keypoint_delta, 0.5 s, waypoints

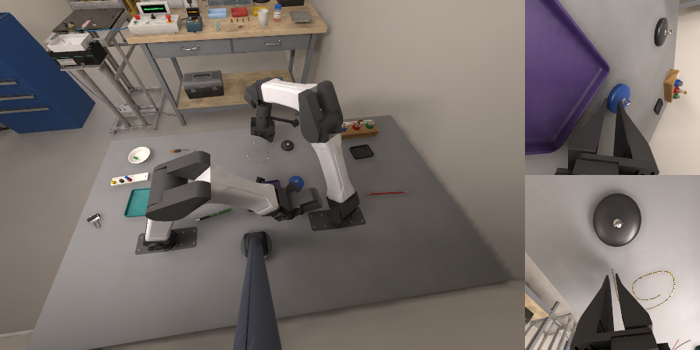R 41 605 546, -5 100 -2, 3 -2 -100, 12. L 109 607 310, 38 71 60, 55 -69 47, 18. Camera 629, 0 86 51, 100 0 0

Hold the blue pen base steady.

R502506498 L501500501
